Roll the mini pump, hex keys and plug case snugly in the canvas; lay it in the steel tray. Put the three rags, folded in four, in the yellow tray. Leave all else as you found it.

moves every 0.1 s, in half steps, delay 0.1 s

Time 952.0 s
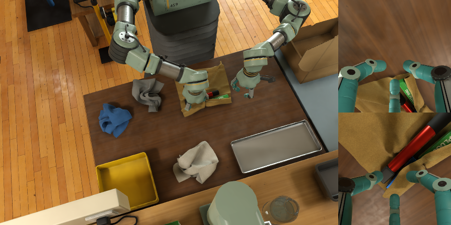C565 R504776390494598517548518414044t500470647i526515647m474515647e444694403 L560774399500600500527500404032t500524646i521488647m479488646e605720453

R513506506503534507500 L504486501
R505510505
R502512502
R500514502
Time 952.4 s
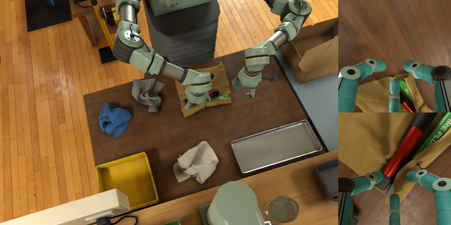C565 R506778391494598520532521408044t500470647i526515647m474515647e448693403 L560772399500600500527500404032t500524646i521488647m479488646e605718454

R498516502
R498514502
R498510502
hold
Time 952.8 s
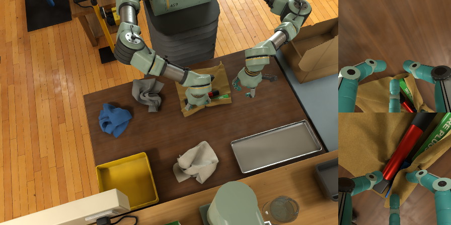C565 R506780391494598520531521407043t500470647i526515646m474515646e449695403 L560772399500600500527500404032t500524646i521488647m479488646e605718454

hold
hold
hold
Rm499502501
Ri501502501
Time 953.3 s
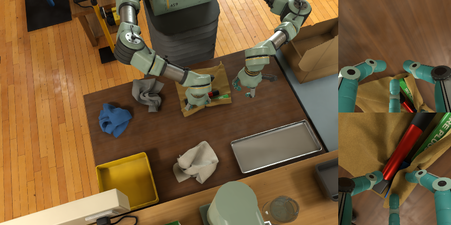C565 R506780390494598519531520407042t500470647i525514646m475514646e449695403 L560772399500600500527500404032t500524646i521488647m479488646e605718454

hold
R497502506m498503501
R494502509i502503501
R494502511
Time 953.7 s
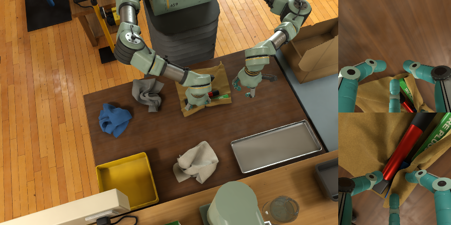C565 R506780391494598519532520407042t500470647i525514646m475514646e449695403 L560772399500600500527500404032t500524646i521488647m479488646e605718454

R494502513m498503502
R494504513m497502502
R494504513
R494504513i502500501
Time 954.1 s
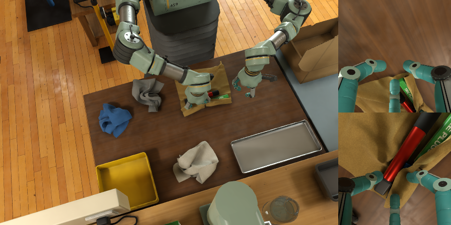C565 R506780392494598519532520407043t500470647i526516646m475515647e448695403 L560772399500600500527500404032t500524646i521488647m479488646e605718454

R494504513i501500501
hold
hold
hold
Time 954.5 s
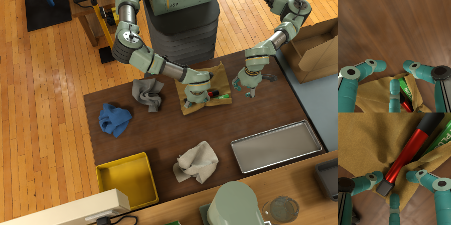C565 R506780393494598519532520407043t500470647i526515647m475514647e447694403 L560772399500600500527500404032t500524646i521488647m479488646e605718454

Ri501501500m497503501
Rm497503501
hold
hold
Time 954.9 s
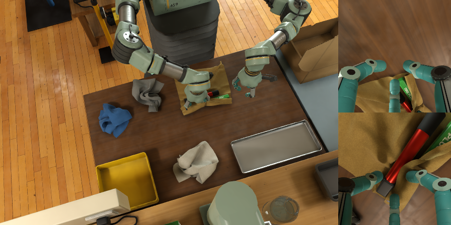C565 R505780393494598519531520407043t500470647i526515646m475514646e447694403 L560772399500600500527500404032t500524646i521488647m479488646e605718454

hold
R495502507
R494502509
R494498513
R494496513
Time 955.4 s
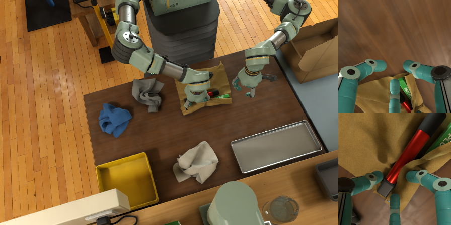C565 R505780394494598519532520407043t500470647i526515646m475515646e447694403 L560772399500600500527500404032t500524646i521488647m479488646e605718454

R494496513m496501502
R494496511
R496496510m497500501
R496496510i500499500m498499501
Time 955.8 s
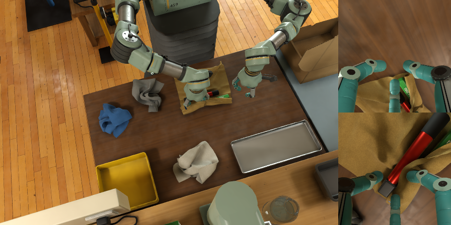C565 R505780395494598519532520407045t500470647i526516647m473517647e446693403 L560772399500600500527500404032t500524646i521488647m479488646e605718454

R497498508m499499500
R496498510m499498500
R496498510m500498500
R496498510m500498500
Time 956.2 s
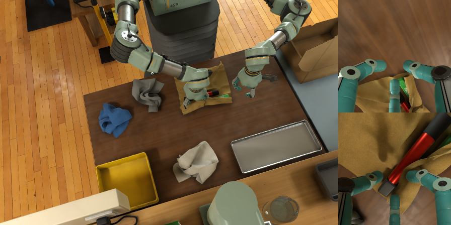C565 R504780396494598520532521407046t500470647i526515647m472516647e446693403 L560772399500600500527500404032t500524646i521488647m479488646e605718454

R496498510m501499499
R494498511
R494498511m502500499
R494496513
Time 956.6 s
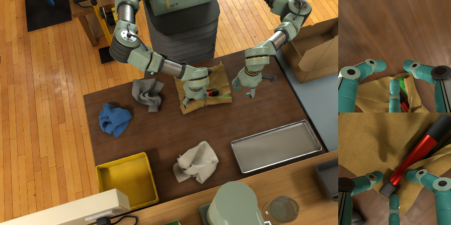C565 R504780398494598520532521407045t500470647i526515647m473515647e445693403 L560772399500600500527500404032t500524646i521488647m479488646e605718454

R496498513
R496498513
Ri499500500
hold
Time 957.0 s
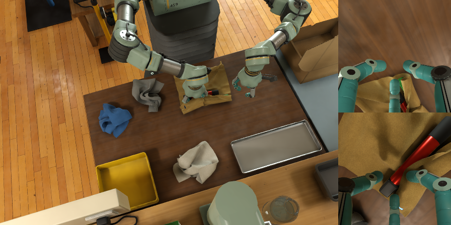C565 R504780399494598520532521407044t500470647i526515647m474515646e445692403 L560772399500600500527500404032t500524646i521488647m479488646e605718454

hold
hold
R498494502 L494498501500486500500t500498500i498501500m502501500
R498492502 L489496502500472500500t500497499i496503498m504502498
R498488502 L484496501500460500500t500498500i499501500m502501500
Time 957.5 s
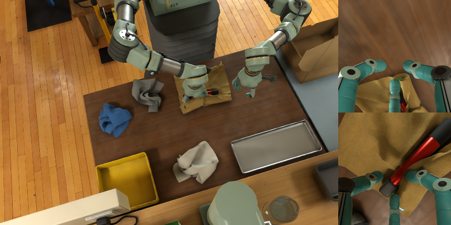C565 R503780400494598520532521407044t500470647i526515647m474515646e444692403 L560772399500600500528500404032t500524646i520488647m479488646e605718454

R498486502 L484496501500456500500t500497499i496503498m504502498
R498486502 L482496501500456500500t500500501i501500501m500500501
R498486500 L482496501500454500500t500498499i497502499m503502499
R498486500 L482496501500454498500t500502500i502499501m498498501
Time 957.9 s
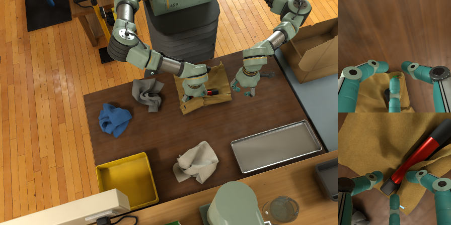C565 R503778400494598520532521407044t500470647i525515647m474515646e444691404 L558772399499600500548501412025t500521646i517490645m483490645e604716453

R498486500 L482496499498454500500t500501501m499499501
R498484500 L482496501500454500500t500501501
R496486501 L482496499500454500500
R491488505498498498500 L482496501500454500500
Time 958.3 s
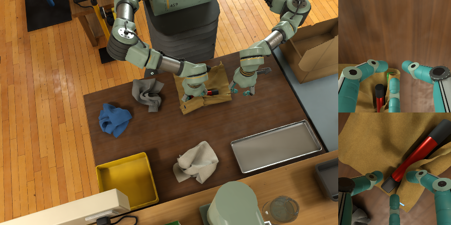C565 R503776399494598520532521407044t500470647i525515647m474515646e444690404 L555772399500600500568500427028t500522647i519489646m481489646e603714451

R487492508496496497500 L482496499500452498500
R482496511494494497500 L482498501500450498500
R482496513494494497500 L482496501500448498500e484494487
R482498513494494497500 L482498501500448498500e486492489
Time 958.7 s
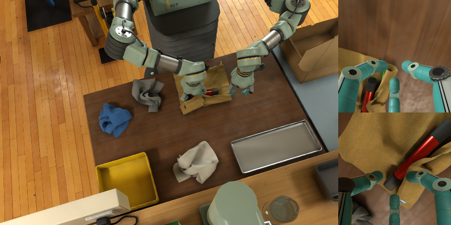C565 R502775400495598518533519408044t500470647i525515647m474515646e442689404 L553772399500600500584500446028t500522647i519489646m481489647e601711450

R482496513494494497500 L482498501500448498500
R480498513494494499500 L482498499502448498500
R480498513494494499500 L482498499502450498500
R480498513494494497500 L480498501500450500500
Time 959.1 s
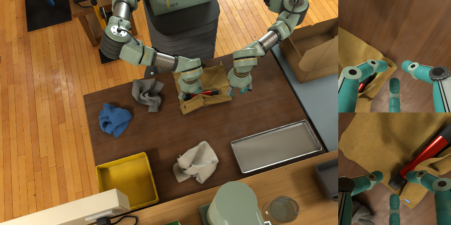C565 R499775402495599515537516408044t500470647i525515647m474515646e438687404 L550772398501600501596499472028t500522647i519489646m481489647e599709448

R480496513494494497500 L480498501500450498500
R480496513494494497500 L482498501500448498500
R482496513494492497500 L482496499500448498500
R482498513494492497500 L482498499500448498500
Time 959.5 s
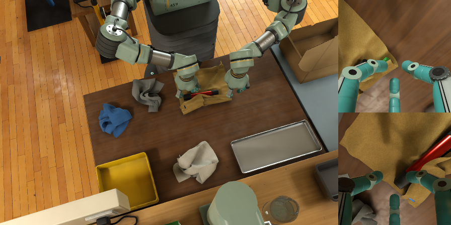C565 R496775403496599512540512409044t500470647i525515647m474515646e435686405 L547772398501600502600499499028t500522647i519489646m481489647e596706447

R482498511492494497500 L482498501500448500500
R482498513492494499500 L482498501502448500500
R480496513492494499500 L482496501502448500500
R480496513494494499500 L482498501502450498500
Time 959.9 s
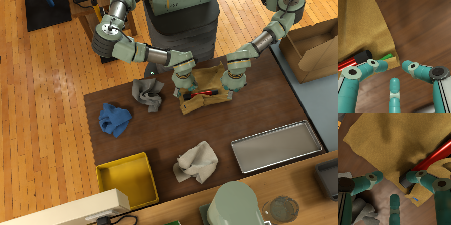C565 R493775405497600508543509410044t500470647i525515647m474515646e431686405 L545772398501600503596498526028t500522647i519489646m481489647e594703445

R482496513494494497500 L482498501500450498500
R482498513494494497500 L482498499500450498500
R482498513494494497500 L482498499500448498500
R480498513494492497500 L482498501500448498500
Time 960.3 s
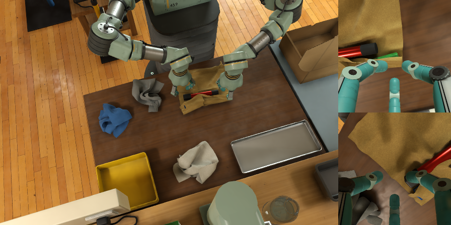C565 R490775406498600505546505411044t500470647i525515647m474515646e428685406 L542772398501600504586497551028t500522647i519489646m481489647e591700444

R482498513494492497500 L484498501500448498500
R482498513494492499500 L482496501500448498500
R482496513494494499500 L482498499500450498500
R486498510 L476502498502450498500
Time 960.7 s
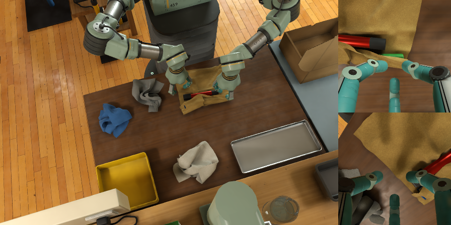C565 R487775408500600502550502413044t500470647i525515647m474515646e425685407 L539772397501600505568496573028t500522647i519489646m481489647e588697443

R492500509 L470506497502450498500
L464510498502450498500
R497502506 L462512496503452496500
R499502506 L460512497503452496500
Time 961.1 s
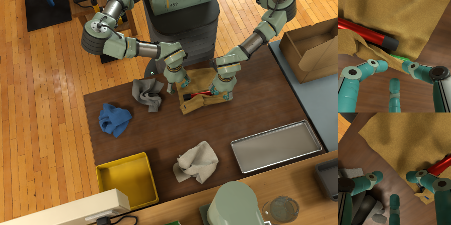C565 R486775409500600500551500414044t500470647i525515647m474515646e423684407 L535773397501600506546494588028t500522647i519489646m481489647e583695441

R499502508 L460512497503452496500
L460512497503452496500
R499500506 L462512498503454496500
L474508498500466498500
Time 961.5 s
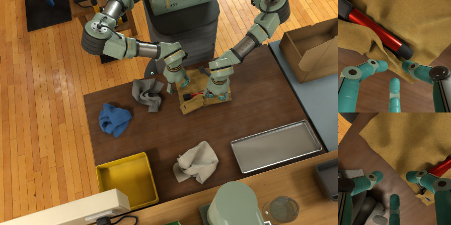C565 R486776410500600500551500414044t500470647i525515647m474515646e423685407 L529775396501600508522492597028t500522647i519489646m481489647e576694438

R499500504
hold
hold
hold
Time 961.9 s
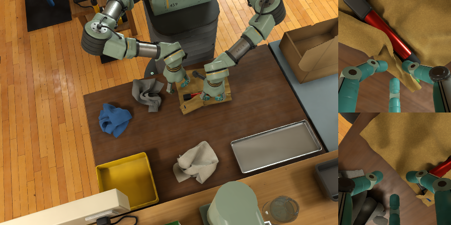C565 R485776410500600500551500414044t500470647i525515647m474515646e423685407 L525777395501600509508491599028t500522647i519489646m481489647e573694437

L500498502500500500500
hold
hold
hold
hold
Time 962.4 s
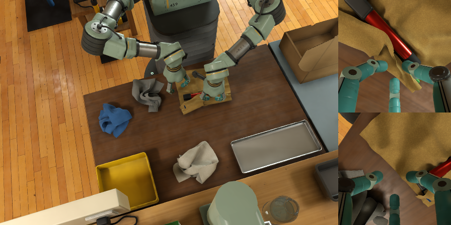C565 R485776410500600500551500414044t500470647i525515647m474515646e423685407 L525777395501600509507491599028t500522647i519489646m481489647e573694437

R502496502 L501496504
R504496503 L503498505
hold
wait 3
L500502502
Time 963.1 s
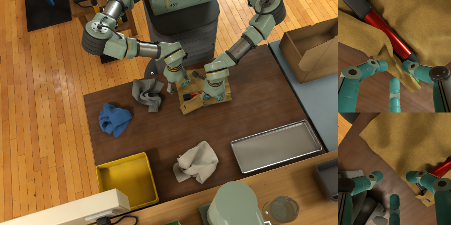C565 R486776410500600500551500414044t500470647i525515647m474515646e424685407 L526777396501600509507491599028t500522647i519489646m481489647e573694437

L500508502
L500512502
L502516502
L502516502
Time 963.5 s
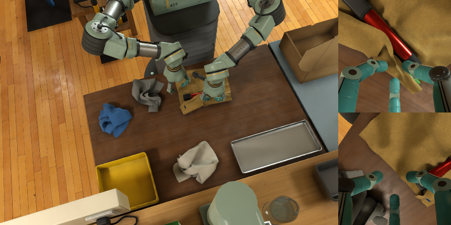C565 R486776410500600500551500414044t500470647i525515647m474515646e424685407 L525778396501600509507491599028t500522647i519489646m481489647e573695437

L501516504
L499510504
hold
hold
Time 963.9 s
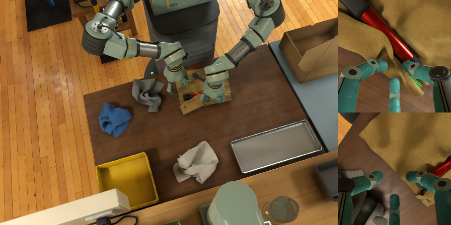C565 R486776410500600500551500414044t500470647i525515647m474515646e424685407 L525781396501600509507491599028t500522647i519489646m481489647e573697436

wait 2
L502498502
hold
Lt500496500i497501500m503502500
L501498504t500495500i496502500m504503500
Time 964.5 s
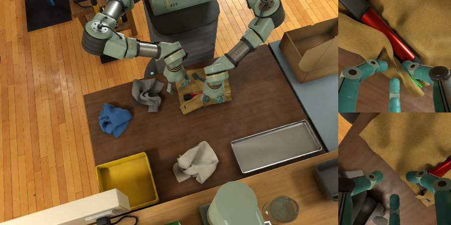C565 R486776410500600500551500414044t500470647i525515647m474515646e424685407 L525781396501600509507491599027t500522647i519489646m481489647e573697436

L501498506t500495500
L501498508t500495500i496502500m504503500
L500496510t500495500i496502500m504502500
L502496511t500495500i496502500m505502500
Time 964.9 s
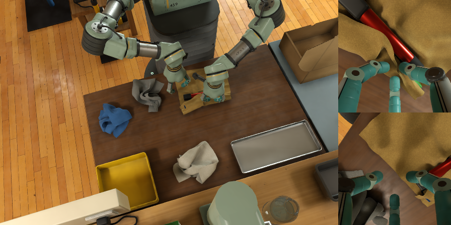C565 R486776410500600500551500414044t500470647i525515647m474515646e424685407 L525781396501600509507491599018t500516647i515491646m485492647e573697436

L502496511t500495500i496502500m505502500
L502498511t500495500i496502500m505503500
L500498510t500495500i496503500m505503500
L500498510t500495500i496503500m505503500
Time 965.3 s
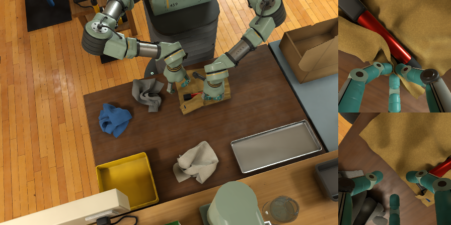C565 R486776410500600500551500414044t500470647i525515647m474515646e424685407 L526781397501600509508491599007t500510647i511493647m490494647e574696437

L500498510t500495500i496503500m505503500
Lt500494499i495503499m506504499
Lt500497499i494504499m503502499
Li493505498m502502498
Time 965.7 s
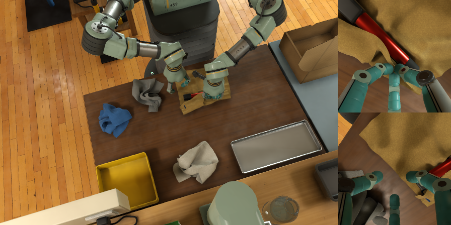C565 R486776410500600500551500414044t500470647i525515647m474515646e424685407 L526781398501600509507491599002t500508648i509494648m493495649e574696437

L501500504t500491496i492505495m509506495
Lt500483491i482511487m520512487
Lt500475485i474516478m529517478
Lt500474482i472518475m530519474
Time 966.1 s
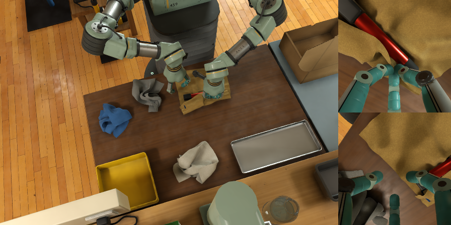C565 R486776410500600500551500414044t500470647i525515647m474515646e424685407 L526781399501600509507491599000t500507648i506495647m494495648e575696437

Li473517476
Lt500474483i475517478
hold
hold
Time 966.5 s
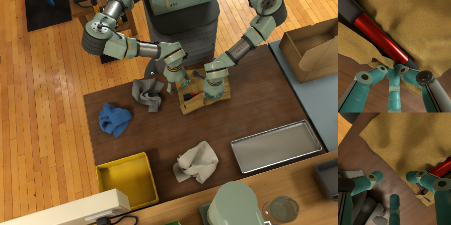C565 R486776410500600500551500414044t500470647i525515647m474515646e424685407 L526781399501600509507491599000t500507648i503495645m494496648e575696437

hold
hold
hold
hold
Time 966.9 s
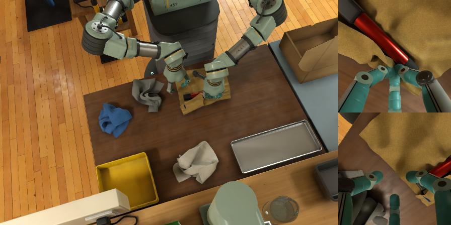C565 R486776410500600500551500414044t500470647i525515647m474515646e424685407 L526781399501600509507491599000t500507648i503495645m493496648e575696437

hold
L502494502
L502490502
L502486500
L500484500
L502482500
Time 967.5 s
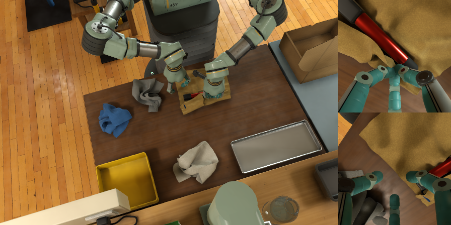C565 R486776410500600500551500414044t500470647i525515647m474515646e424685407 L526780399501600509507491599000t500507648i503495645m493496648e575695437

L502480500
L502478500
L504476501
L504474501
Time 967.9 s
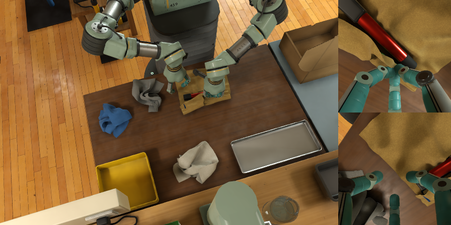C565 R486776410500600500551500414044t500470647i525515647m474515646e424685407 L526777398501600509507491599000t500507648i503495645m493496648e575694438

L504476501
L502482502
hold
hold
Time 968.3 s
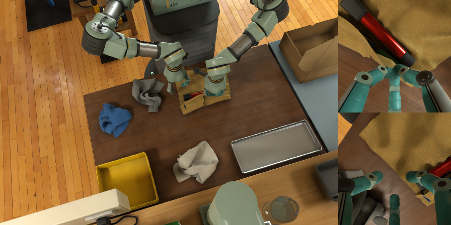C565 R486776410500600500551500414044t500470647i525515647m474515646e424685407 L526774398501600509507491599000t500507648i503495645m493496648e575692438

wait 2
R502506500498502500500
R505516497498506500500
R507524495500508500500
R507526493500510500500
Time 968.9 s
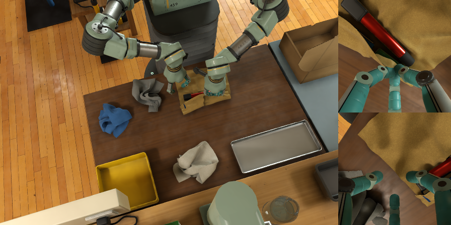C565 R486777410500600500550500414044t500470647i525515647m474515646e424685407 L526774398501600509507491599000t500507648i503495645m493496648e575692438

R507526493500510500500
R507526493500510500500
R507520493500508500500
R505516493
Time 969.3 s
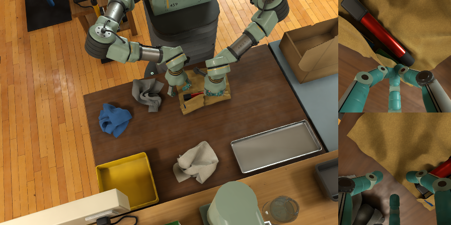C565 R487781408500600500546500411044t500470647i525515647m474515646e426688405 L526774398501600509507491599000t500507648i503495645m493496648e575692438

R505512493
R505510493
R506506491
R506502491
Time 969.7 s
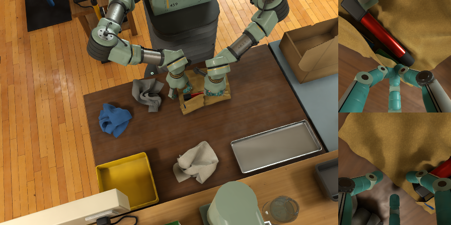C565 R488784407500600500544500410044t500470647i525515647m474515646e427690405 L526774398501600509507491599000t500507648i503495645m493496648e575692438

R504498490
R504498490
R504498488
R504498488
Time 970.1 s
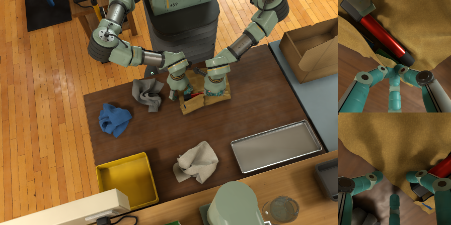C565 R488785405500600500544500410044t500470647i525515647m474515646e427691404 L526774398501600509507491599000t500507648i503495645m493496648e575692438

R504496488i501500500
R504496488
R504496488
R506498489
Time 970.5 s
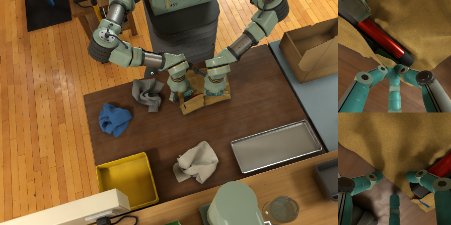C565 R489785403500600500544500410044t500470647i526515647m474515646e427691404 L526774398501600509507491599000t500507648i503495645m493496648e575692438

hold
R503498496
Ri500501500
hold
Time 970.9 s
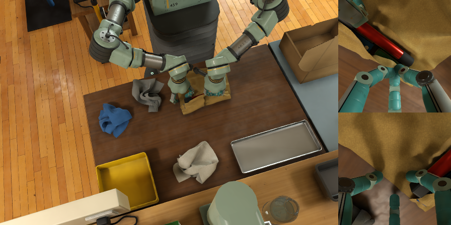C565 R490785401500600500544500410044t500470647i526514647m474515646e428692404 L526774398501600509507491599000t500507648i503495645m493496648e575692438

hold
R494490509
R489482516
R482474523
R479472527500498500500
